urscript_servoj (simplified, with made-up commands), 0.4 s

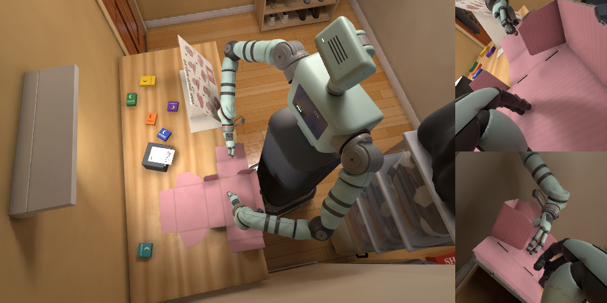R joints 29 59 -70 110 82 -11 -31, 332 -113 45, 14 34 -93, 36 86 36, 29, tips 13 11 91, 13 68 91, 5 36 62. L joints 33 34 -46 81 99 -69 -41, 419 115 13, 1 -2 -100, -4 100 -2, 81, tips 13 8 102, 18 -89 104, 3 -93 105. Torso joints 390. Base. Camera 539 344 1300, -14 -35 -93, -90 43 -2
right: servoj([0.5002, 1.0316, -1.2263, 1.9235, 1.4377, -0.1899, -0.5422])
right: rq_move(164)
right: set_thumb([0.013, 0.011, 0.091])
right: set_index([0.013, 0.068, 0.091])
right: set_middle([0.005, 0.036, 0.062])
left: servoj([0.5683, 0.6017, -0.8079, 1.4117, 1.7208, -1.2062, -0.7144])
left: rq_move(0)
left: set_thumb([0.013, 0.008, 0.102])
left: set_index([0.018, -0.089, 0.104])
left: set_middle([0.003, -0.093, 0.105])
set_torso([0.390])
set_base([0.000, 0.000, 0.0000])

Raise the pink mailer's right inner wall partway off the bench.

right: servoj([0.3421, 0.8877, -0.8775, 2.1007, 0.9865, -0.6624, 0.1483])
right: rq_move(165)
right: set_thumb([0.013, 0.012, 0.091])
right: set_index([0.014, 0.067, 0.091])
left: servoj([0.5717, 0.5850, -0.8197, 1.3757, 1.7080, -1.2069, -0.7222])
left: rq_move(30)
left: set_thumb([0.014, 0.005, 0.104])
left: set_index([0.018, -0.089, 0.105])
left: set_middle([0.003, -0.087, 0.107])
set_torso([0.389])
set_base([0.000, 0.000, -0.0001])
